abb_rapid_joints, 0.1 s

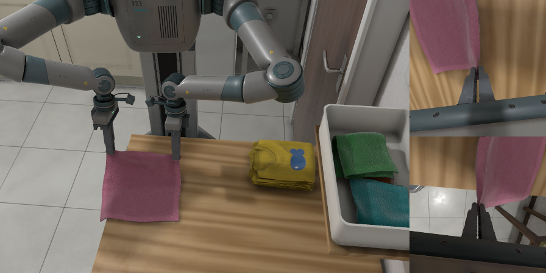R joints 100 31 -127 138 56 -70 30, 452 -155 94, 26 -2 -97, 96 -8 26, 4. L joints 86 26 -108 131 59 -81 15, 471 73 90, 26 -2 -97, -96 8 -26, 6. Torso joints 726. Base. Camera 1388 198 1184, -68 -2 -74, -2 100 -1
T_ROB_R: MoveAbsJ [99.9,31.3,-126.7,138.4,56.2,-69.8,29.7], vmax, fine, tool0;
T_ROB_R: g_MoveTo 4.1;
T_ROB_L: MoveAbsJ [86.1,26.2,-108.2,130.9,59.1,-80.9,15.1], vmax, fine, tool0;
T_ROB_L: g_MoveTo 6.0;
Set_torso [725.6];
Set_base [0.0,0.0,0.0];

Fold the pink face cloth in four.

T_ROB_R: MoveAbsJ [100.3,31.4,-126.6,138.1,56.7,-69.5,29.2], vmax, fine, tool0;
T_ROB_R: g_MoveTo 1.8;
T_ROB_L: MoveAbsJ [86.4,26.2,-108.0,130.7,59.5,-80.8,14.8], vmax, fine, tool0;
T_ROB_L: g_MoveTo 7.3;
